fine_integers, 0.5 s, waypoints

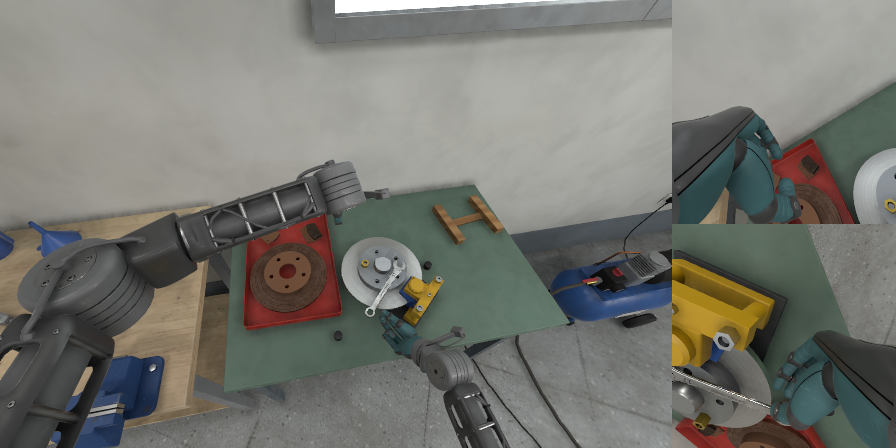R 505 -116 92, 75 65 -12, -9 -8 -99, 13, tips 15 33 124, 24 61 125, 6 61 125, -10 40 66. L 663 40 349, 3 1 -100, -95 -30 -3, 14, tips 17 -26 107, 17 -68 108, 6 -43 74, -10 -41 66. Base. Camera 234 6 860, 61 4 -79, 7 -100 0
50548,-11598,9232,-15781,7181,-6375,1340,1501,3267,12403,2400,6109,12508,624,6104,12517,-1000,4015,6617,66328,4012,34941,-25094,18503,-364,1448,1707,-2604,10652,1736,-6785,10760,648,-4320,7417,-992,-4059,6570,0,0,0

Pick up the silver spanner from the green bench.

53744,-9224,9202,-15526,7444,-6674,1364,1546,3249,12369,2405,6126,12513,645,6092,12491,-1001,4019,6563,66347,3951,34929,-25095,18509,-382,1462,1701,-2560,10642,1729,-6831,10753,650,-4316,7367,-990,-4058,6580,2,-4,1
